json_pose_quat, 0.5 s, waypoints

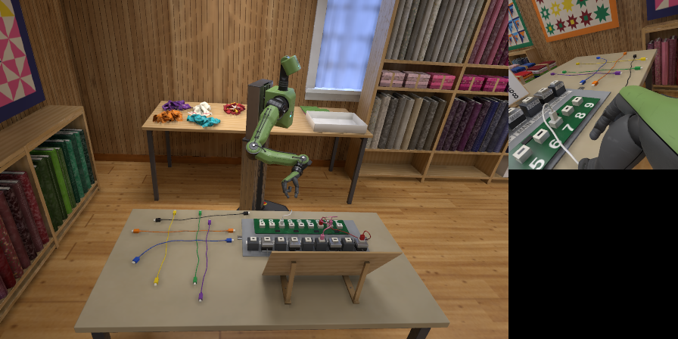R 359 -601 925, 44 -59 -68, -76 -65 7, 16, tips 15 25 124, 15 69 126, 7 44 74, -10 40 66. Base. Camera 694 -1941 1801, -34 81 -47, 91 41 6
{"arm": {"position": [0.359, -0.601, 0.925], "rotation": [0.197, 0.837, -0.371, 0.350], "gripper": 0.016, "thumb": [0.015, 0.025, 0.124], "index": [0.015, 0.069, 0.126], "middle": [0.007, 0.044, 0.074], "ring": [-0.010, 0.040, 0.066]}, "base": [0.000, 0.000, 0.000]}

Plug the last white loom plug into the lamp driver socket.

{"arm": {"position": [0.357, -0.557, 0.922], "rotation": [0.161, 0.852, -0.337, 0.368], "gripper": 0.015, "index": [0.015, 0.069, 0.125], "middle": [0.006, 0.044, 0.075], "ring": [-0.010, 0.041, 0.066]}}
